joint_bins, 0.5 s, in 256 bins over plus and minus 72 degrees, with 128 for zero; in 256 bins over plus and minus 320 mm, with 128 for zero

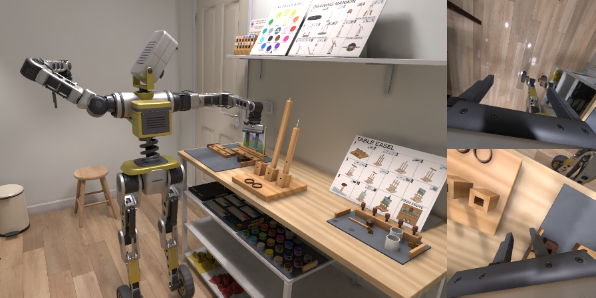R joints 87 81 94 102 84 85 50, -227 -498 150, -5 11 -99, 80 60 3, 34. L joints -21 126 35 106 124 -89 33, 379 315 330, 0 0 -100, 0 -100 0, 110. Torso joints 474. Base. Camera -1489 486 612, 81 -51 -29, -53 -85 3

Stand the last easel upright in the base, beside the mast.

128 129 128 127 128 128 128 80 129 127 128 129 128 128 129 255 128 170 128 128
